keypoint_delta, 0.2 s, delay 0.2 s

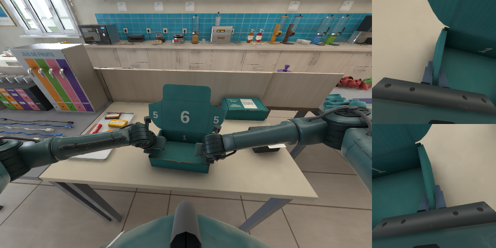R 98 478 354, 7 87 49, 99 0 -14, 9. L -133 467 393, 7 86 51, 99 0 -13, 9. Base. Head 0 40. Camera 501, 0 64 77, 100 0 0

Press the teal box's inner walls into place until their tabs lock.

R498503499508499502491499505 L505494499493500499510501497 B500500500 E500501
